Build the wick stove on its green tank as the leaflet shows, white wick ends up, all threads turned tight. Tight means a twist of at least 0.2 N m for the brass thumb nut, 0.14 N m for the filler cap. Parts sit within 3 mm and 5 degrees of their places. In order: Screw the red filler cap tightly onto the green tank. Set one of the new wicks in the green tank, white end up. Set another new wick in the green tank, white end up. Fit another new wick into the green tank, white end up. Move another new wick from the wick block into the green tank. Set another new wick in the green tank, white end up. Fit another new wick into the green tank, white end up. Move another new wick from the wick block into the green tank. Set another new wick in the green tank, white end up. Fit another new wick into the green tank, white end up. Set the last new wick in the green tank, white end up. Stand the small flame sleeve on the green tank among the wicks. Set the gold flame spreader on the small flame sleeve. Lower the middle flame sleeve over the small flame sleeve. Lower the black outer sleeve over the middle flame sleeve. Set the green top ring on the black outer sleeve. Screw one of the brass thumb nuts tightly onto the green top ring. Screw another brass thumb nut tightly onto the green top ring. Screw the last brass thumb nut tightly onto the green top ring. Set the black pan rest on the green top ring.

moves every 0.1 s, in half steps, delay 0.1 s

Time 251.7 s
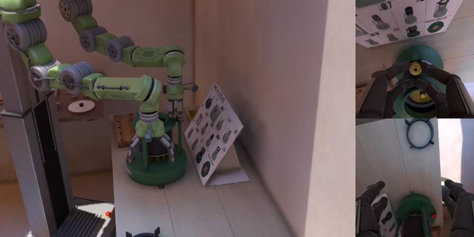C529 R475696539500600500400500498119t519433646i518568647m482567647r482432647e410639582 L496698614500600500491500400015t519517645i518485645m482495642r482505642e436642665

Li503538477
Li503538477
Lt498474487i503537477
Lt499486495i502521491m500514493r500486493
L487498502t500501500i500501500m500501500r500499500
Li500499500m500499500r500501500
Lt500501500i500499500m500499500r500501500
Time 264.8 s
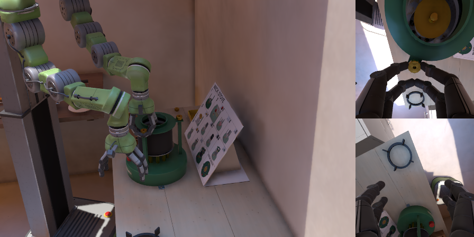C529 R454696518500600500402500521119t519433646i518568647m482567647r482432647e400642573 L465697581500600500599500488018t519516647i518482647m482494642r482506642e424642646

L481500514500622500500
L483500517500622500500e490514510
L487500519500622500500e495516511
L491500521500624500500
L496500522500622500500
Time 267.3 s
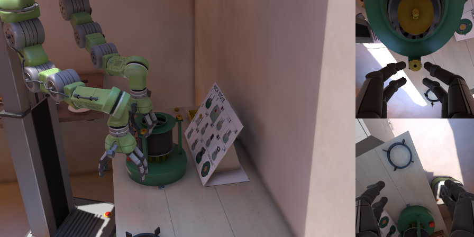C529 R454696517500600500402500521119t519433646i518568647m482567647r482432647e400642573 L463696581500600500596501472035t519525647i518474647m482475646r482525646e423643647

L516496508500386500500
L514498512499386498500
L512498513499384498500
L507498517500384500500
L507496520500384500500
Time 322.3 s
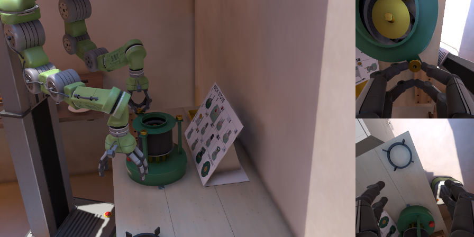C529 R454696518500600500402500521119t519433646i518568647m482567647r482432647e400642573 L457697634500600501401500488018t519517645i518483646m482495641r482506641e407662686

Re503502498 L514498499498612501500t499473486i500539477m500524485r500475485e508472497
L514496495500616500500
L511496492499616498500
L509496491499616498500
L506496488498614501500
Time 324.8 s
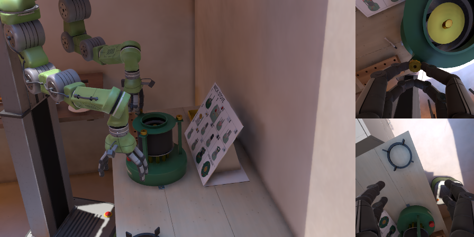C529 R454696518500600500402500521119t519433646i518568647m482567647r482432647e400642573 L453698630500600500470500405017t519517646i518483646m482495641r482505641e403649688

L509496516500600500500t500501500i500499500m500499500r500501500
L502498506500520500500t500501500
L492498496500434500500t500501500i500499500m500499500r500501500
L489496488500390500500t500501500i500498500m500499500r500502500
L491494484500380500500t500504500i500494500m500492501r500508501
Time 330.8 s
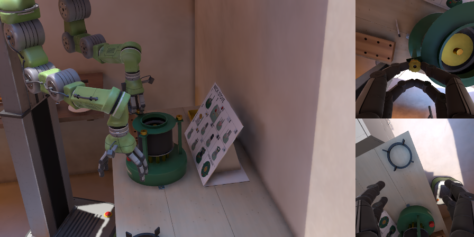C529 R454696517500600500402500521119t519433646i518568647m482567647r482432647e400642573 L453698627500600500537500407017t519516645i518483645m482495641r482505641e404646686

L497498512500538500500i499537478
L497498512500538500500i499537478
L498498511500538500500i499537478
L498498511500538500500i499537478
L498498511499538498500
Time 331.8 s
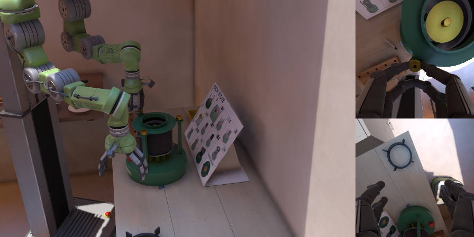C529 R454696517500600500402500521119t519433646i518568647m482567647r482432647e400642573 L453698630500600500473500404017t520516645i518483645m482495641r482505641e403648688

L500498507500514500500
L499498506500514500500
L499498506500514500500
L499498506499514498500
L499498506499514498500
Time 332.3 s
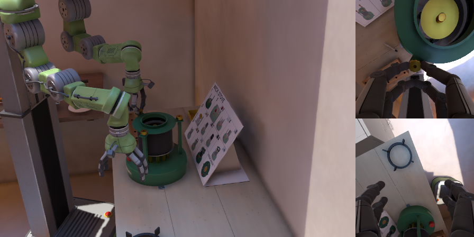C529 R454696517500600500402500521119t519433646i518568647m482567647r482432647e400642573 L453698631499600500462500408017t521517645i518483645m482495641r482505641e403648688

L499498506500514500500
L497498502500498500500
hold
hold
L498498504
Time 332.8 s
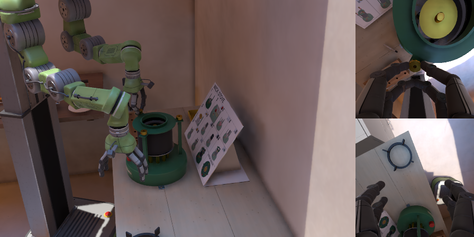C529 R454696518500600500402500521119t519433646i518568647m482567647r482432647e400642573 L453698631500600500460500408017t520517645i518483645m482495641r482505641e403648689

hold
L498498504500504500500
L499500506499518498500e502504499
L502500506499532498500
L503500508499540498500t497473486i501538478
L503500508500542500500i502538478
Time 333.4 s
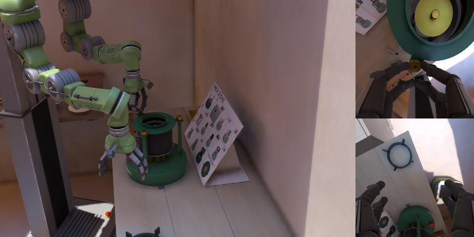C529 R454696518500600500402500521119t519433646i518568647m482567647r482432647e400642573 L453698631500600499448500415018t521517645i518483646m482495641r482505641e403649689

L503500508500544500500i502538478
L503500508500540500500i502538478
L496500508500526500500i502537479
Lt499473486i502536479e507536492
Li502536479e507536490
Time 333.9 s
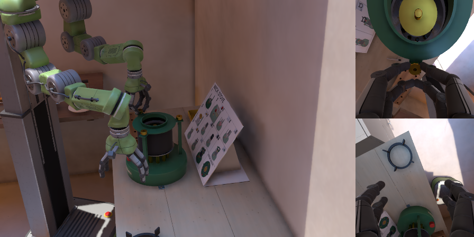C529 R454696517500600500402500521119t519433646i518568647m482567647r482432647e400642573 L455698631500600499425500434015t519516645i518484645m482495641r482505641e403649689

Lt499474486i502536479e510536490
L491500509i502536479
Li502536479
Lt499479490i502528486m500519489r500481489
Re505496496 Lt500493497i501510496m500507497r500493497e505508496
L491502509t500501500i500500501m500499500r500501500
L491502509501500502500t500501500i500499500
L493498508t499501500i500499500m500499500r500501500
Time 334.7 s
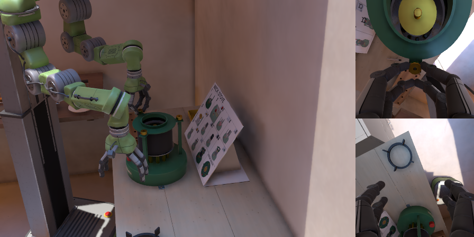C529 R454696517500600500402500521119t519433646i518568647m482567647r482432647e400642573 L455698632501600499425500434018t520517646i518483646m482494642r482506642e403650689

L495482506t499501500i500499499m500499500r500502500
L500466507500498500500t499505500i500496499m500492501r500508501
L512454516500488500500t499510500i500491500m500485503r500516503
L526454528500476500500t500508500i500492500m500484503r500516503
L539472546500464500500t500504500i500495501m500487503r500513503
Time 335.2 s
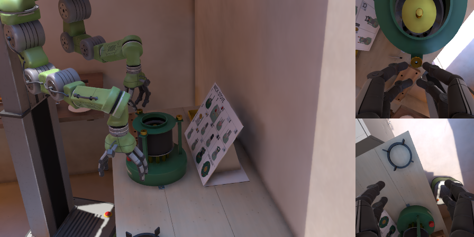C529 R454696518500600500402500521119t519433646i518568647m482567647r482432647e400641573 L455692634500600500427500432031t519524646i518477646m482486643r482514643e404649689

L550496562500454500500m500492502
L558510576500444500500r500504501
L560514585500438500500
L550516592500434500500
L542518598500434500500m500499500r500501500
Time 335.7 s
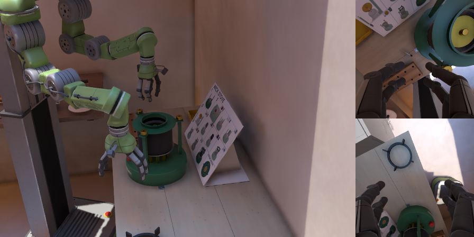C529 R454696518500600500402500521119t519433646i518568647m482567647r482432647e400641573 L469690649500600499462499407040t519528646i518472647m482473646r482527646e409651693

L534518601502434499500
L530516602502434499500
L530516602502434499500
L531518604500436500500
L531518604501436502500
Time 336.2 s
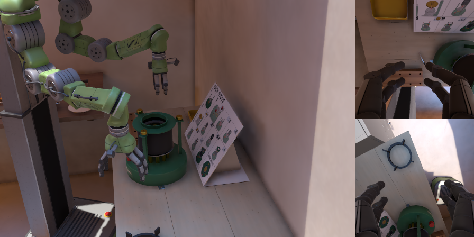C529 R454696518500600500402500521119t519433646i518568647m482567647r482432647e400641573 L479695675500600499522499402040t519528646i518472647m482472646r482528646e410656702

L531518604501434502500
L530518602502434499500e518508524
L530518602502434499500e517502527
L529516598502436499500
L527514592502442499500
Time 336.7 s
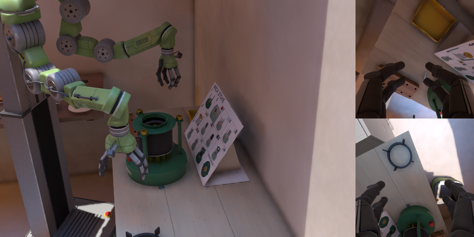C529 R454696518500600500402500521119t519433646i518568647m482567647r482432647e400641573 L487700701500600499573499432040t519528646i518472647m482472646r482528646e413659709

L521510573502454499500
L515508551502468499500
L506504525502484499500
hold
hold
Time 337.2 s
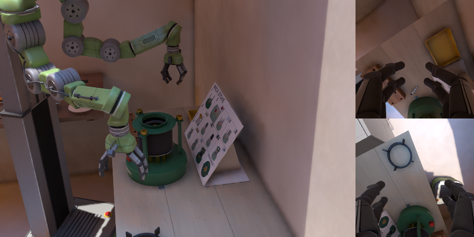C529 R454696518500600500402500521119t519433646i518568647m482567647r482432647e400641573 L493703718500600500593500463040t519528646i518472647m482472646r482528646e418661714

hold
hold
hold
hold
L498500501
hold
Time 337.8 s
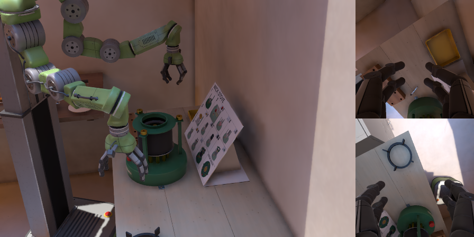C529 R454696518500600500402500521119t519433646i518568647m482567647r482432647e400641573 L493703718500600500593500462040t519528646i518472647m482472646r482528646e418661714

hold
B501499500
L498500501 B504493500
B511481501
B520467501
B527456502
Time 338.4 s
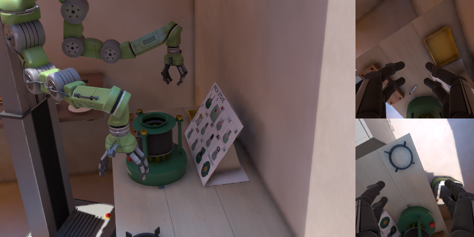C529 R455694514501600499402501521119t519433646i518568647m482567647r482432647e401641569 L494703714501600499593499463040t519528646i518472647m482472646r482528646e419661710

B530450502
B530450502
B527454501
B521464501
L492498516497500500500 B514476501
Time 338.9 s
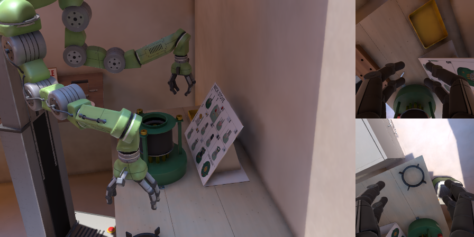C529 R465697483500600501402500520119t519433646i518568647m482567647r482432647e410641543 L503703683500600501593500463040t519528646i518472647m482472646r482528646e427661683

B506490501
hold
hold
hold
hold
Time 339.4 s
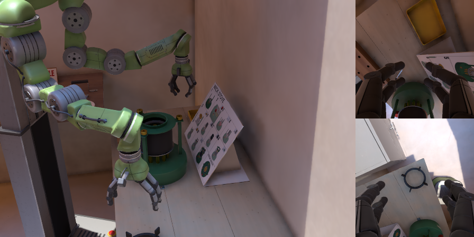C529 R466695482500600499402501520119t519433646i518568647m482567647r482432647e411641536 L503703683500600499593499463040t519528646i518472647m482472646r482528646e428661677

hold
hold
hold
hold
hold
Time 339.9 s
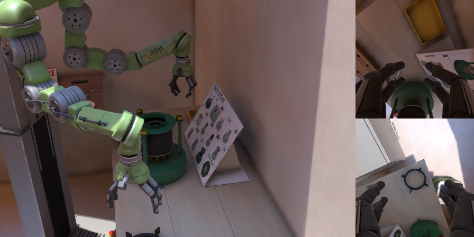C529 R466696480500600500402500520119t519433646i518568647m482567647r482432647e412641536 L503703680500600500593500463040t519528646i518472647m482472646r482528646e429661677

hold
R500504503t500494500i500505500m500506500r500495500
R501516504500498500500t500493500i500506500m500507500r500494500
R502538513500496500500
R503562520500494500500
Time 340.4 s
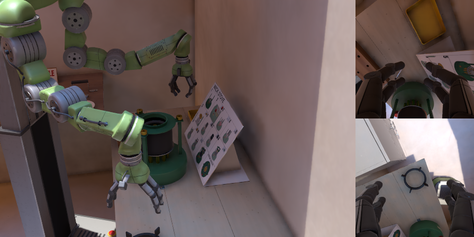C529 R466698482500600500402500519126t519427646i518573646m482574646r482427647e412642536 L503703681500600500593500463040t519528646i518472647m482472646r482528646e429661677

R506584528500494500500
R506596532499492498500
R508604534499492498500
R508604534500492500500
R509602533500492500500
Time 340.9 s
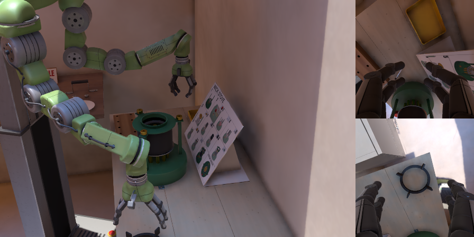C529 R468722489500600500401500513126t519426646i518574646m482574646r482426647e411654540 L503703681500600500593500463040t519528646i518472647m482472646r482528646e429661677

R507594530499492498500
R504576522
R501550512499498498500
R501524504
hold
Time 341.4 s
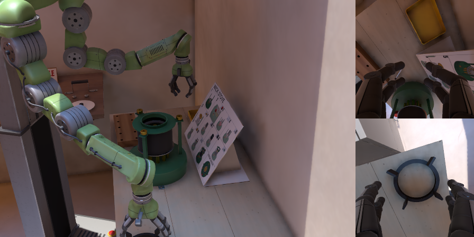C529 R470742494500600500400500508126t519426646i518574646m482574646r482426647e412662543 L503703681500600500593500463040t519528646i518472647m482472646r482528646e429661677

hold
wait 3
R497498500
R498498497
hold
hold
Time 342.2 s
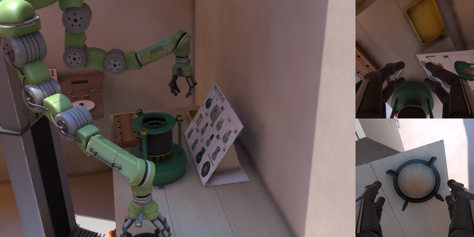C529 R470742494500600500400500508126t519426646i518574646m482574646r482426647e412663543 L503703681500600500593500463040t519528646i518472647m482472646r482528646e429661677

R497498502
hold
Rt500499499i500502499m500501499r500498499
Rt500492496i500509496m500509496r500491496
Rt500482488i500519489m500519489r500481489
Rt500476484i500524485m500524485r500476485
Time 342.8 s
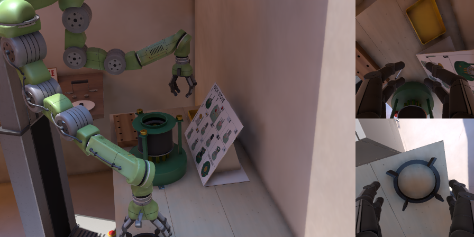C529 R470742494500600500400500508126t519421644i518579644m482579644r482421645e412663543 L503703681500600500593500463040t519528646i518472647m482472646r482528646e429661677

Rt500480485i500520486m500520486r500480486
Rt500490491
hold
Rr500498498
Ri500501499
R495502504t500506505i500493504m500494504r500506504
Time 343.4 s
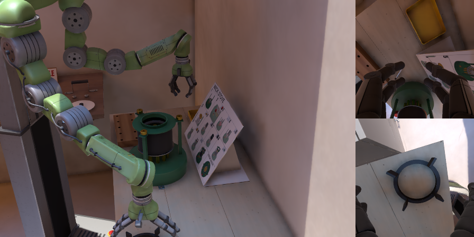C529 R470742494500600500400500508126t519399627i518601629m482602629r482398629e412663543 L503703681500600500593500463040t519528646i518472647m482472646r482528646e429661677

R489510505t500511509i500487508m500488507r500512507
R488520507t500511509i500487508m500488507r500513508
R492528503t500512509i500488508m500489507r500512507
R497534502t500512509i500489508m500490507r500511508
R498536501t500511508i500489508m500488509r500511508
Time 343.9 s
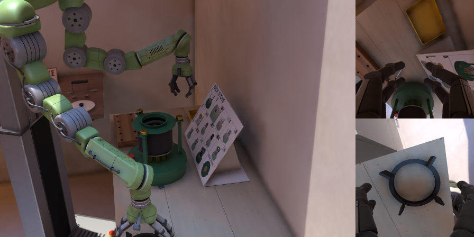C529 R469748494500600500400500508126t519415640i518585640m482587639r482414639e412665543 L503703681500600500593500463040t519528646i518472647m482472646r482528646e429661677

R498532501t500504503i500499501m500494504r500505504
R498526501t500506502i500489504m500488505r500510504
R497516502t500500499i500495503m500494503r500504502
R497508502t500505503i500490503m500491503r500508503
Rt500508502i500492501m500492501r500509501
